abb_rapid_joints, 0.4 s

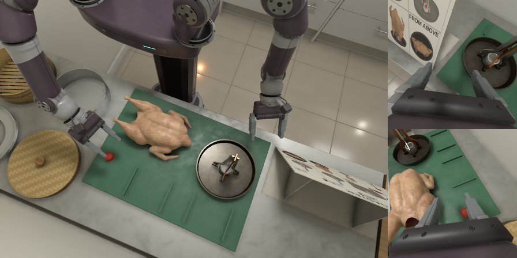R joints -15 34 47 78 94 36 31, 469 55 132, 17 65 -74, 97 -25 1, 58. L joints 86 18 73 83 114 42 9, 218 536 104, 63 32 -71, 46 -89 0, 94. Torso joints 861. Base. Camera 557 376 891, -31 -10 -94, -38 93 2
T_ROB_R: MoveAbsJ [-14.7,33.7,47.2,77.7,94.4,36.2,31.5], vmax, fine, tool0;
T_ROB_R: g_MoveTo 57.6;
T_ROB_L: MoveAbsJ [86.4,18.1,72.5,82.6,114.5,41.7,8.8], vmax, fine, tool0;
T_ROB_L: g_MoveTo 93.5;
Set_torso [860.6];
Set_base [0.0,0.0,0.0];

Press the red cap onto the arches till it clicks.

T_ROB_R: MoveAbsJ [-6.6,41.3,47.8,72.5,91.4,38.1,27.3], vmax, fine, tool0;
T_ROB_L: MoveAbsJ [86.4,18.3,72.4,82.4,114.5,41.6,8.9], vmax, fine, tool0;
Set_base [0.1,-0.1,0.0];
